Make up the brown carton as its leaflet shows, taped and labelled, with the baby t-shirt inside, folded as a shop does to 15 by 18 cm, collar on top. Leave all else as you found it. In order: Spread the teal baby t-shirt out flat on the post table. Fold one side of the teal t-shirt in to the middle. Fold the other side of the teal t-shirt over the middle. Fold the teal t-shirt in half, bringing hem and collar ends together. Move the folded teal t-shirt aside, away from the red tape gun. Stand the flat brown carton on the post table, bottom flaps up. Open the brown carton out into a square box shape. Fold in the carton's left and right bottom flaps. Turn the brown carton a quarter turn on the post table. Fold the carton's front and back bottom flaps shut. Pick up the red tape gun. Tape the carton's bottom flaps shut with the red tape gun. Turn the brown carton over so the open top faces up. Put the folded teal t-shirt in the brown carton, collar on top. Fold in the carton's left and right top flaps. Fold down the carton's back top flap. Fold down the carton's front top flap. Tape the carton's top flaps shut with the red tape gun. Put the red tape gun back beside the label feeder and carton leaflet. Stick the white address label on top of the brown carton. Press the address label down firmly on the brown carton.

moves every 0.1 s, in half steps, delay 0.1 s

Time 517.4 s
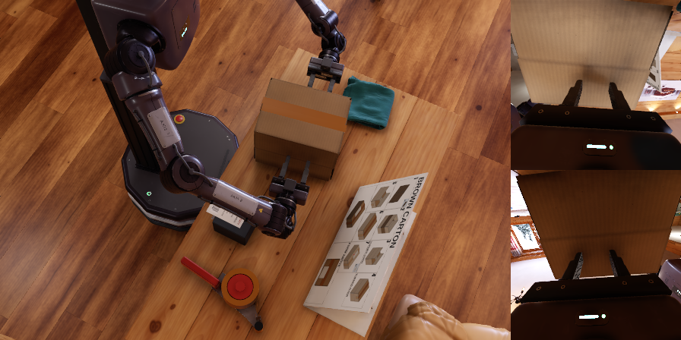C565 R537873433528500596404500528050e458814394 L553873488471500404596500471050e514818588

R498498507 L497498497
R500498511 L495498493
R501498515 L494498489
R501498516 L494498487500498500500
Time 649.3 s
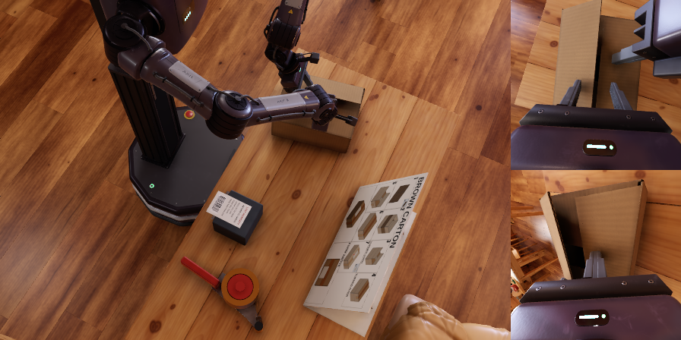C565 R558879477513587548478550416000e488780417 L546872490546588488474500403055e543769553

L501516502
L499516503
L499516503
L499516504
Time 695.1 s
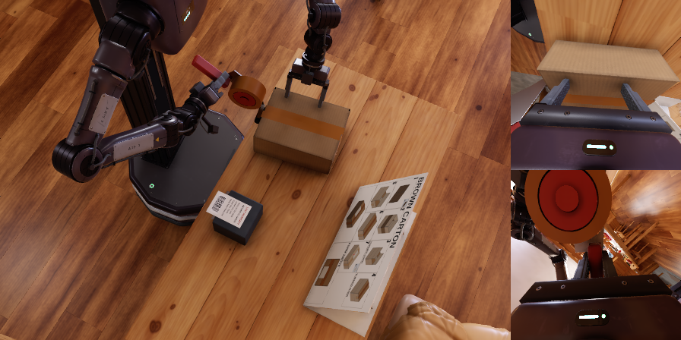C565 R480854495550516585441578520022e399796395 L542878487486590460595500468099e537787583

R504508499
R504506499497500491500
R506504498
R506500500
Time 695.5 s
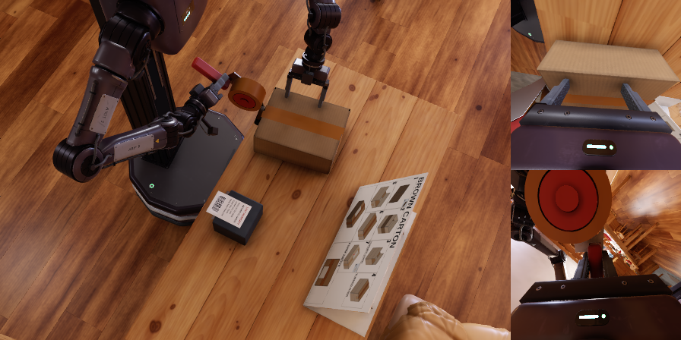C565 R480856495550516585441579520022e399797395 L542878487486590460595500468099e537787583

hold
hold
hold
R506494498497500492500
R509492497499500496500
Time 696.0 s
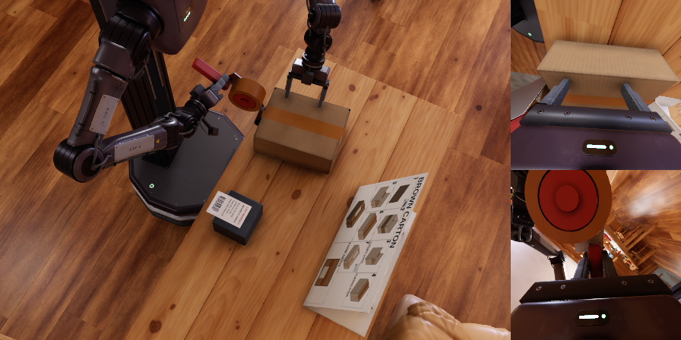C565 R480856495550516585441578520022e399798395 L542878487486590460595500468099e537787583

R511488496500500500500
R513484495501502502500
R516482497502502506500
R516482497503500508500
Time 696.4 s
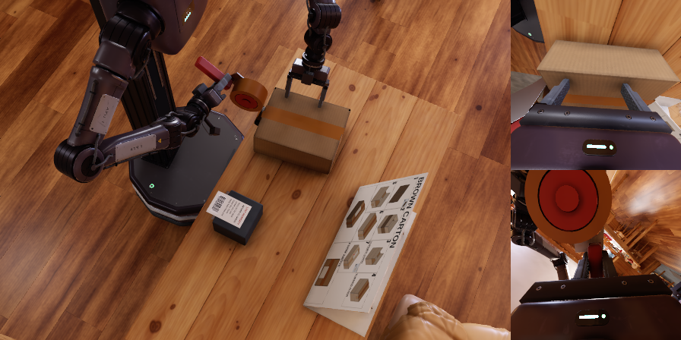C565 R483854494549518585436573522022e400796394 L542878487486590460595500468099e537787583

R515482495505500509500
R513484495505500509500
R513486495504500511500
R516486497505500513500
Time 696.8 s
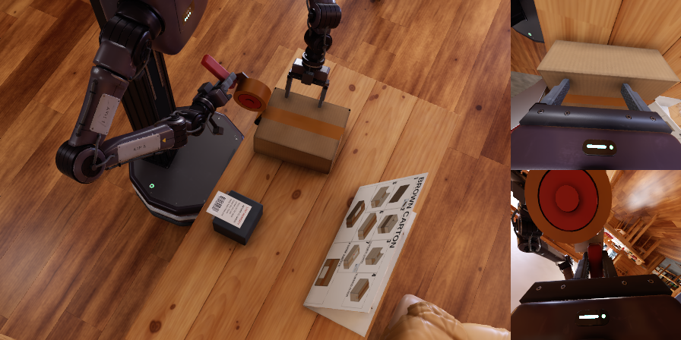C565 R486851492547519586429566524022e401796393 L542878487486590460595500468099e537787583

R518484496505500513500
R517484494505500513500
R517486494505500513500
R515488495504500511500
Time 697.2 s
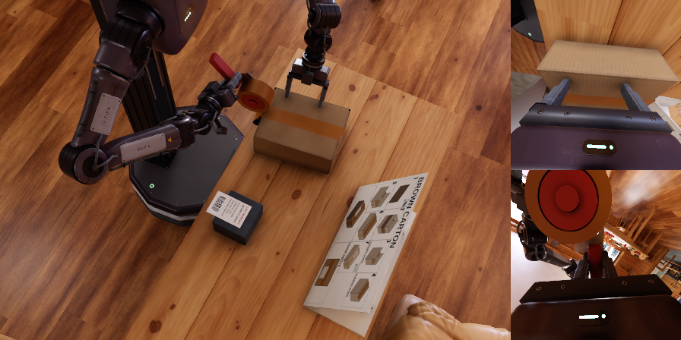C565 R490848491545521587422556527022e403796393 L542878487486590460595500468099e537787583

R511490496505500507500
R508490499503500503500
R503494501501500502500
hold
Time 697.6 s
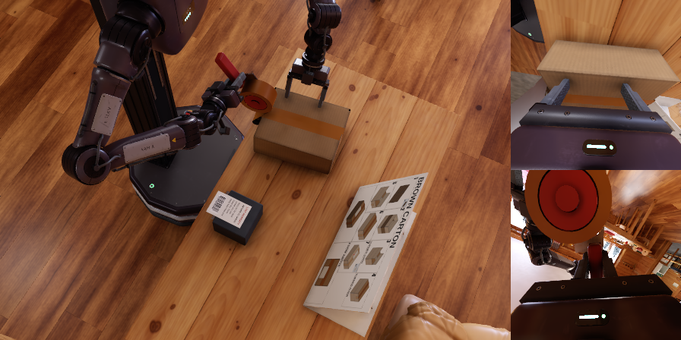C565 R492847490544522587419551528022e404796393 L542878487486590460595500468099e537787583

hold
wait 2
R500500500
R502500499
hold
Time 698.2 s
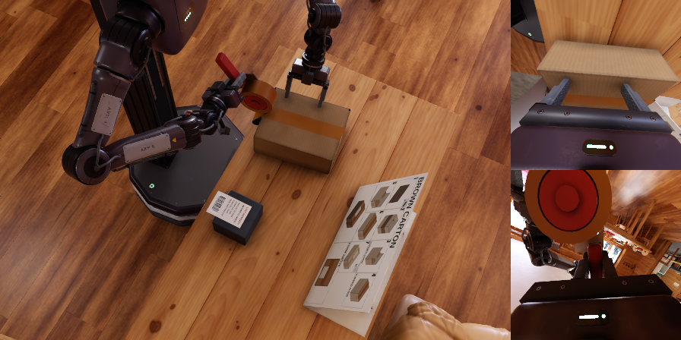C565 R492847490544522587419551528022e404797393 L542878487486590460595500468099e537787583

hold
hold
R500496500500500500500
R504496499501500502500
R509494497502500506500
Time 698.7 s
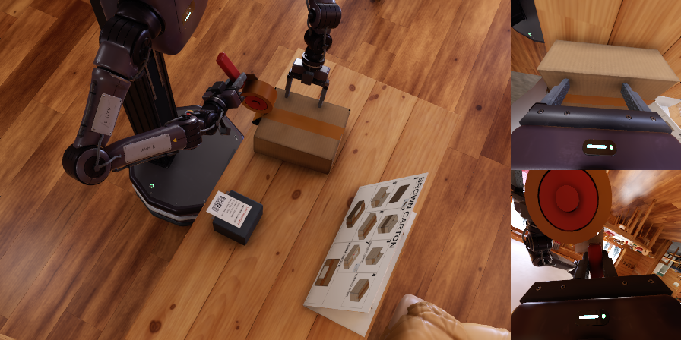C565 R493847490543522587418550528022e404797393 L542878487486590460595500468099e537787583

R513494495503500508500
R515494495503500508500
R518492496503500508500
R518492496503500508500
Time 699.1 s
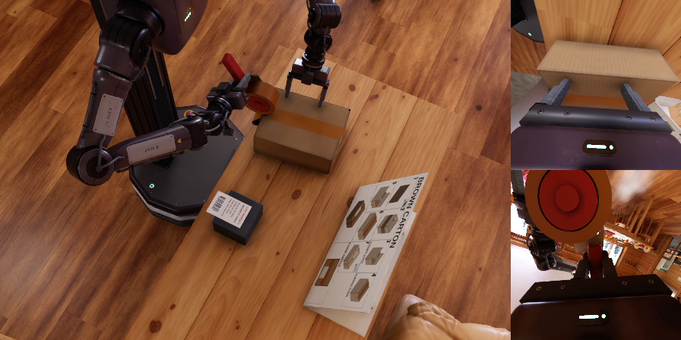C565 R496846489542523588415543529022e406798393 L542878487486590460595500468099e537787583

R515494495504500505500
R513496495503500503500
R509498497
hold
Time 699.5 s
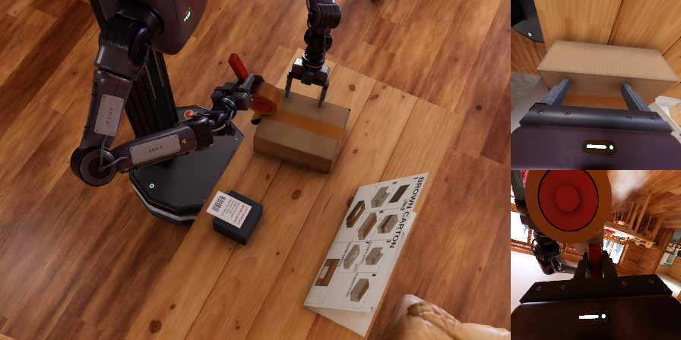C565 R499845488540524589412536530022e408799393 L542878487486590460595500468099e537787583

R506500498501502496500
hold
hold
R501500502
R497500503
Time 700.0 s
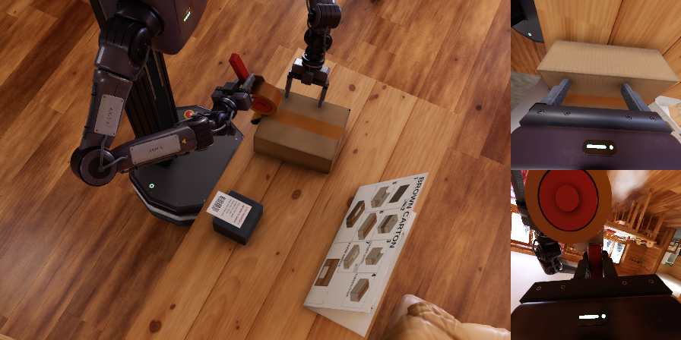C565 R499845488540524588412536531022e408799393 L542878487486590460595500468099e537787583

R491496503
R485492505499498496500
R482490508
R482490508499500496500
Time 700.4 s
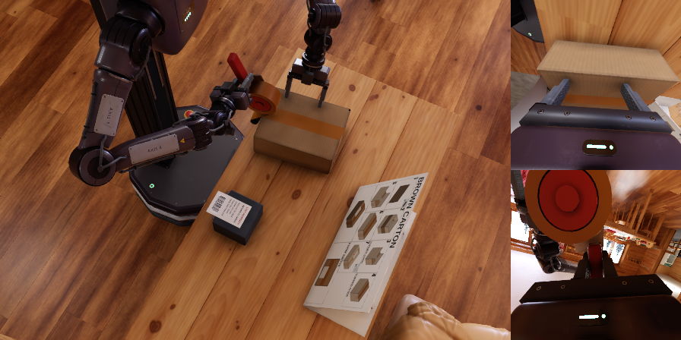C565 R497844489540524588412537530022e407798392 L542878487486590460595500468099e537787583

R481488507
R482486504
R488486502
R492486501
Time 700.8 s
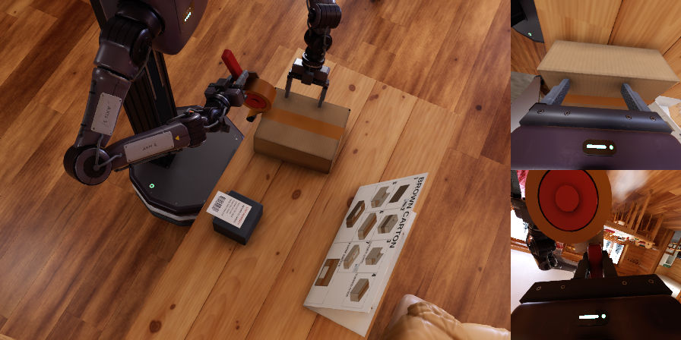C565 R493842490541524588413538530022e405794391 L542878487486590460595500468099e537787583

R495482498 L494504506
R501478496500498500500 L494498508
R504476492501500504500 L496490508
R506472492501500504500 L500482506
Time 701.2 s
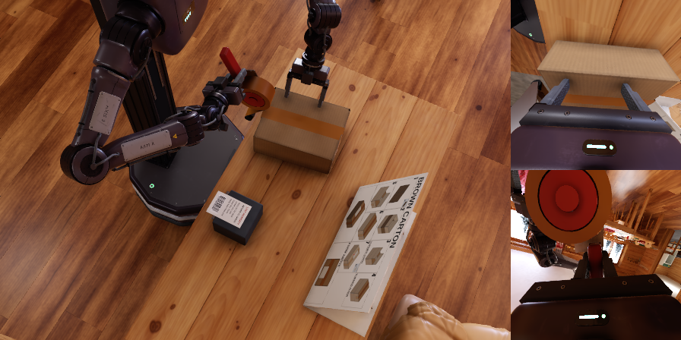C565 R493839489540524588412537530022e405792390 L542878487486591460595500467099e537787583

R507468491501500504500 L501476508
R509468490501500504500 L501476508
R511470490502500506500 L503478508
R512470487504500505500 L503480508
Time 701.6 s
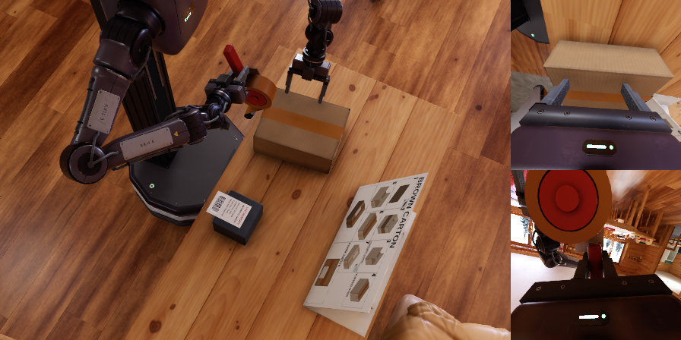C565 R495832486539525589410532530022e405788389 L542873489485591460594501467099e537785585

R514472485504500505500 L503484509
R516474484501500504500 L503486509
R517478483501500504500 L502488512
R517482481501500504500 L501488515500500500497
